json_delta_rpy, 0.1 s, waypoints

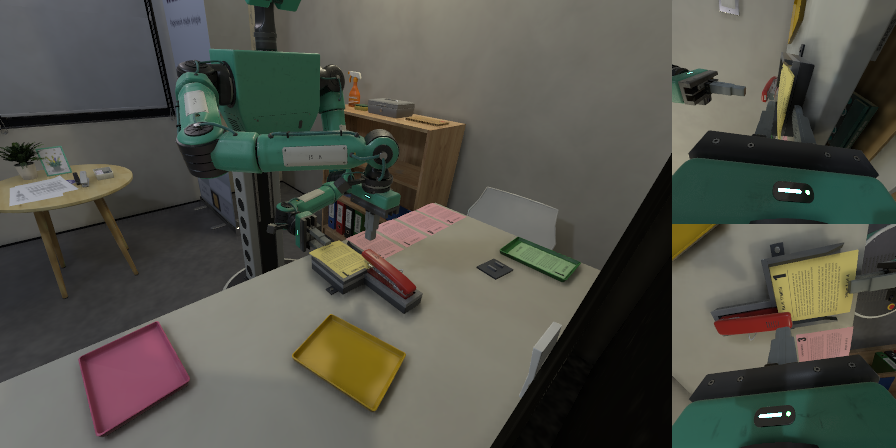R 694 -95 986, 0 0 -100, -100 -1 0, 0. L 561 -128 891, 100 0 -5, -5 0 -100, 26. Base. Camera 1116 -569 1361, -66 57 -49, 64 77 4

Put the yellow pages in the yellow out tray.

{"right": {"position": {"x": 0.0, "y": -0.1, "z": 0.3}, "rotation": {"roll": 0.1, "pitch": 0.1, "yaw": 0.4}}, "left": {"position": {"x": 5.2, "y": -0.2, "z": 0.1}, "rotation": {"roll": -0.1, "pitch": -0.1, "yaw": -0.1}, "grip": 0.00}, "base": {"forward": 0.2, "left": -0.3, "turn_left": 0.0}}
